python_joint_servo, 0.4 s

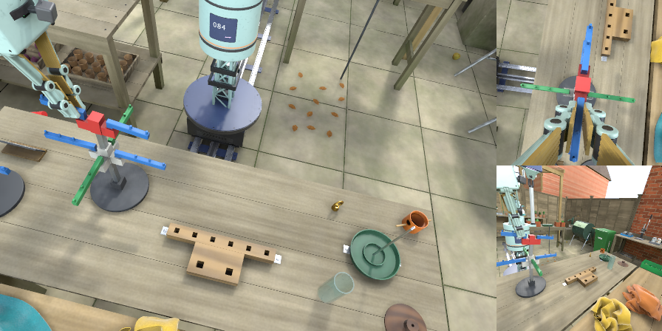R joints 12 48 61 12 73 -106, 986 -139 1148, 2 20 -98, 100 -1 2, 11. Torso joints 159. Base. Camera 1386 271 1679, -56 -1 -83, -20 97 12
arm.servo_j([0.214, 0.837, 1.065, 0.211, 1.271, -1.846])
arm.gripper.move(0.011)
torso.move(0.159)
base.move(0.000, 0.000, 0.000)

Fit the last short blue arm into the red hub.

arm.servo_j([0.215, 0.840, 1.072, 0.211, 1.261, -1.849])
arm.gripper.move(0.000)
